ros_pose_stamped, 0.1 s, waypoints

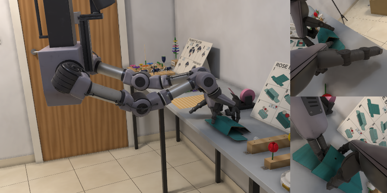R 719 -109 836, -4 -14 -99, 96 26 -7, 96, tips 15 -13 123, 26 102 125, 5 106 125, -11 40 67, -27 37 60. L 691 29 798, 7 12 -99, -20 97 11, 96, tips 111 -8 76, 31 -148 91, 5 -158 97, -11 -38 59, -27 -36 54. Base. Camera 321 -1599 1419, 2 96 -28, 100 -4 -6
right_pose: {position: {x: 0.7194, y: -0.1089, z: 0.8357}, orientation: {x: 0.605, y: 0.793, z: -0.066, w: 0.026}}
right_gripper: {position: 0.0960}
right_thumb: {thumb_x: 0.0153, thumb_y: -0.0125, thumb_z: 0.1226}
right_index: {index_x: 0.0256, index_y: 0.1024, index_z: 0.1252}
right_middle: {middle_x: 0.0050, middle_y: 0.1060, middle_z: 0.1250}
right_ring: {ring_x: -0.0113, ring_y: 0.0398, ring_z: 0.0665}
right_little: {little_x: -0.0270, little_y: 0.0373, little_z: 0.0596}
left_pose: {position: {x: 0.6908, y: 0.0285, z: 0.7983}, orientation: {x: -0.100, y: 0.992, z: 0.058, w: 0.042}}
left_gripper: {position: 0.0960}
left_thumb: {thumb_x: 0.1106, thumb_y: -0.0075, thumb_z: 0.0758}
left_index: {index_x: 0.0309, index_y: -0.1477, index_z: 0.0914}
left_middle: {middle_x: 0.0050, middle_y: -0.1578, middle_z: 0.0966}
left_ring: {ring_x: -0.0113, ring_y: -0.0378, ring_z: 0.0586}
left_little: {little_x: -0.0268, little_y: -0.0359, little_z: 0.0543}
base: {forward: 0.0000, left: 0.0000, turn_left: 0.000}

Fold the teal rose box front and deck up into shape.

right_pose: {position: {x: 0.7143, y: -0.1093, z: 0.8273}, orientation: {x: 0.601, y: 0.795, z: -0.078, w: 0.017}}
right_gripper: {position: 0.0868}
right_thumb: {thumb_x: 0.0152, thumb_y: -0.0126, thumb_z: 0.1225}
right_index: {index_x: 0.0241, index_y: 0.0920, index_z: 0.1275}
right_middle: {middle_x: 0.0050, middle_y: 0.1060, middle_z: 0.1249}
right_ring: {ring_x: -0.0108, ring_y: 0.0400, ring_z: 0.0670}
right_little: {little_x: -0.0269, little_y: 0.0373, little_z: 0.0596}
left_pose: {position: {x: 0.6873, y: 0.0294, z: 0.7956}, orientation: {x: -0.110, y: 0.990, z: 0.082, w: 0.034}}
left_thumb: {thumb_x: 0.1103, thumb_y: -0.0076, thumb_z: 0.0760}
left_index: {index_x: 0.0298, index_y: -0.1371, index_z: 0.1032}
left_middle: {middle_x: 0.0050, middle_y: -0.1598, middle_z: 0.0928}
left_ring: {ring_x: -0.0110, ring_y: -0.0379, ring_z: 0.0586}
left_little: {little_x: -0.0264, little_y: -0.0361, little_z: 0.0543}
base: {forward: 0.0000, left: 0.0002, turn_left: 0.000}
